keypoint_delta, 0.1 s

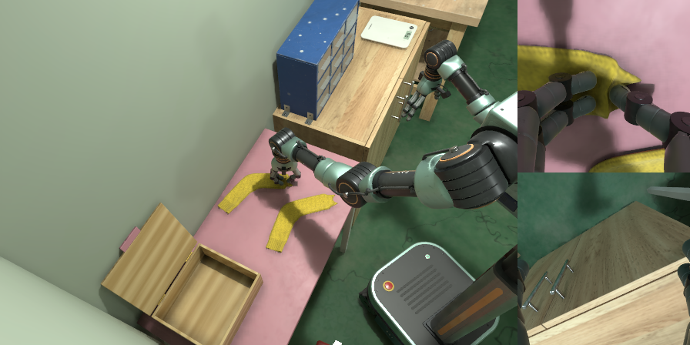R 469 1116 961, 0 100 0, -84 0 -55, 126, tips 0 -75 146, 12 74 147, -12 74 147. L -38 1230 751, -2 100 0, 100 2 -9, 11, tips 0 14 143, 12 -14 144, -12 -14 144. Base. Camera 1246, -9 84 54, 99 11 0

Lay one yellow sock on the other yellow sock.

R500500500 L497501499492499502509500500t500496499i500504500m500504500 B500500500
